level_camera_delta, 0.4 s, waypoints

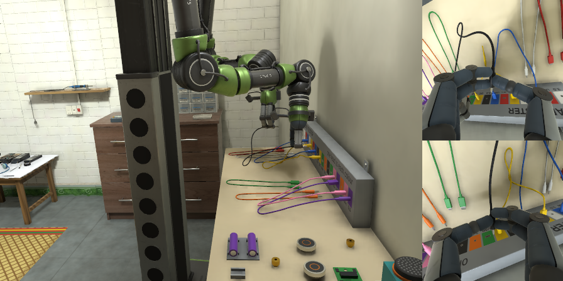R 261 324 1013, 3 97 25, 18 -25 95, 0, tips 0 -8 126, 12 7 130, -12 9 130. L 200 289 1146, 1 98 -18, 43 16 89, 0, tips 0 7 125, 12 -9 130, -12 -10 130. Base. Camera 1225, -1 27 96, 100 5 0

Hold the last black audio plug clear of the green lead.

R523536548491486506500t500517488i500485490m500483488 L474495527509513497500t500484488i500516490m500517490 B500500500
